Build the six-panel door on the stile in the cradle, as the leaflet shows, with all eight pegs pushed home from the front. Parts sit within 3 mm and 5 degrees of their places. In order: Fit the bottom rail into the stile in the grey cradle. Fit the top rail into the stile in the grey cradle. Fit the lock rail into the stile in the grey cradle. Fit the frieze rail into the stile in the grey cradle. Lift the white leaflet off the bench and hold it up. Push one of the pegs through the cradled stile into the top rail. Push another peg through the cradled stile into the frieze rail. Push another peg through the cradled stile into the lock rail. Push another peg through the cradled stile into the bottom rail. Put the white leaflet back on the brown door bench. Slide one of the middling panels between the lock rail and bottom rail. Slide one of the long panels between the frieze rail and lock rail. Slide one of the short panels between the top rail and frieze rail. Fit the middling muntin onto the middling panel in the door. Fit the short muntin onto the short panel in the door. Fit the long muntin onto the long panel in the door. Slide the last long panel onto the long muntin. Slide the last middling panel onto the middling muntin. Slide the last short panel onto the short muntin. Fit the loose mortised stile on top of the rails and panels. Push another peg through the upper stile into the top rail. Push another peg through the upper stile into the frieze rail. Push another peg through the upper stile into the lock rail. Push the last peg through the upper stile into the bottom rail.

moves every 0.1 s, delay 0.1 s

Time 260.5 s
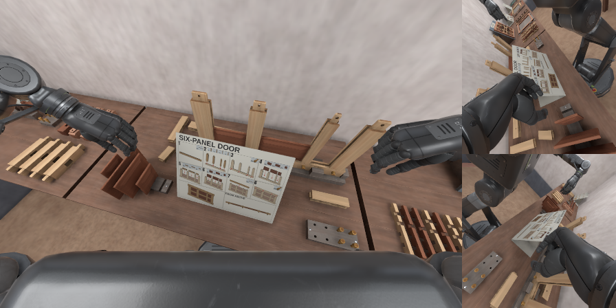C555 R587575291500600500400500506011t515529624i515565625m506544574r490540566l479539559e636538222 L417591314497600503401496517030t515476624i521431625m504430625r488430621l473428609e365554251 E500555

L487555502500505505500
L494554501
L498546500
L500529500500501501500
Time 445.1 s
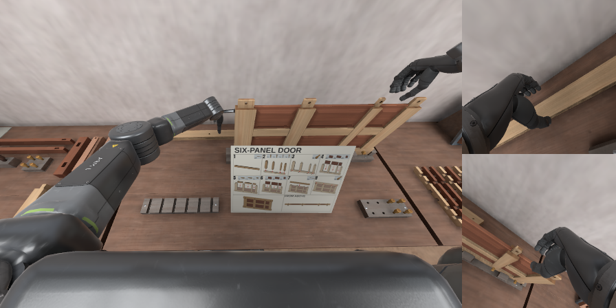C555 R639574364501600503492498600026t515526625i521567625m504567625r488567621l473570609e632548265 L483645396500600500503500400065t515493625i521413626m504413626r487412622l472410609e438577310 E500555

hold
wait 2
L498509500
L497519500501500499500
L497529499
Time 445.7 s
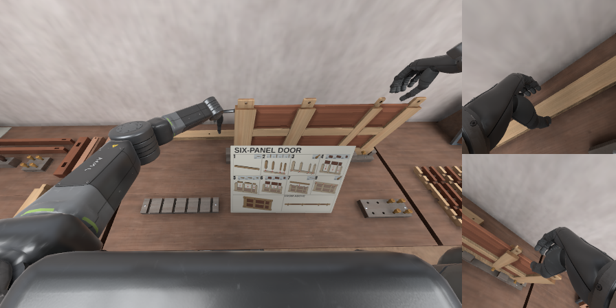C555 R639574364501600503492498600026t515526625i521567625m504567625r488567621l473570609e632548265 L483646396500600500503500400065t515493625i521413626m504413626r487412622l472410609e438577310 E500555

L498532499
L499528499
L499521499
L499512500
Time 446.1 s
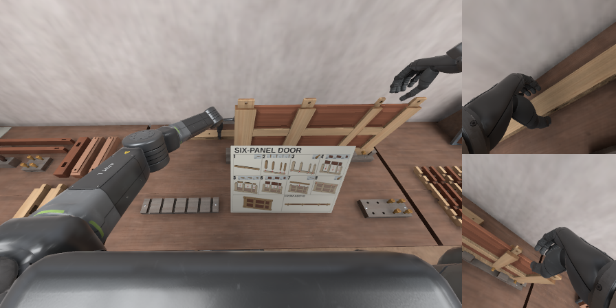C555 R639574364501600503492498600026t515526625i521567625m504567625r488567621l473570609e632548265 L483657396500600500503500400065t515493625i521413626m504413626r487412622l472410609e444583308 E500555

L499506500
hold
hold
Lt500498500i500502500m500503500r500503500l501502500
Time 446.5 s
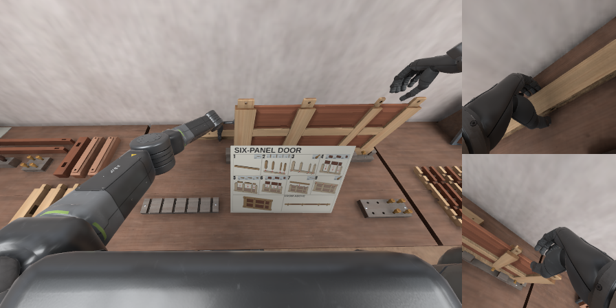C555 R639574364501600503492498600026t515526625i521567625m504567625r488567621l473570609e632548265 L483661396501600500503500400065t515493625i521413626m504413626r487412622l472410609e447584307 E500555

Lt500495500i500504500m500505500r500505500l501504500
Li500504500m500505500r500505500l500504500
Lt500496500i500504500m500505500r500505500l500504500
Lt500496500i500505500m500505500r500505500l500504500
